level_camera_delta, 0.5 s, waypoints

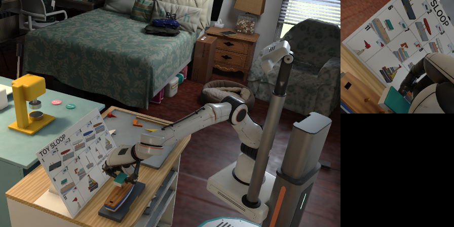R -114 947 1141, 8 96 27, -93 -3 37, 17, tips 24 39 155, 25 91 156, 9 64 89, -14 61 79, -31 60 72. Base. Camera 1070, 4 48 88, 100 -9 0

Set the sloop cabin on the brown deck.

R500521484501500494484t500506498i501495498m500500500r500500500l501499501 B500500500
